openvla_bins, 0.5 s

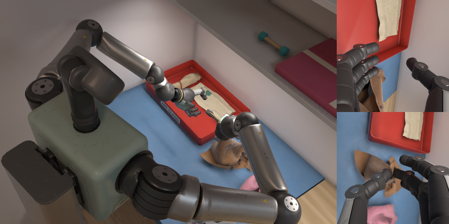R 211 69 1493, 1 9 100, 61 -79 6, 0, tips 0 -11 145, 23 19 146, 0 7 146, -23 20 146. L 134 -37 1658, 63 18 75, 57 -77 -30, 44, tips 0 32 145, 23 -30 147, 0 -30 147, -23 -31 146. Base. Camera 1349, 1 -69 -73

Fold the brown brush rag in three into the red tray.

128 103 101 128 128 128 0 128 128 128 128 128 128 128 128 128 128 128 128 128 128 128 128 128 128 91 128 128 128 128 128 128 128 128 128 128 128 128 128 128 128
